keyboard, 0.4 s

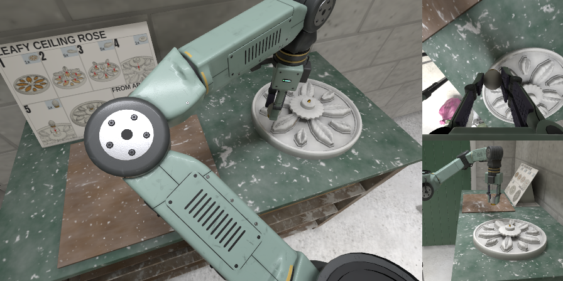R 158 404 402, 0 100 0, 20 0 98, 34. Base. Camera 553, -2 80 59, 100 2 0

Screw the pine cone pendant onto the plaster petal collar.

> d79 f1 w57 q13 x34
